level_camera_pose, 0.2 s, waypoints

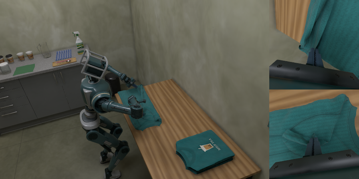R -47 1257 1444, 38 92 11, 30 -1 -95, 3. L -105 1267 1919, 58 79 19, -75 61 -25, 3. Base. Camera 2095, -5 56 83, 100 10 0
R488814611538592511530499405003 L474817730558579519425561475003 B500500500

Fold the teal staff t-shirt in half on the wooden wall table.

R488815611538592511530499405000 L474817730559579519425562475005
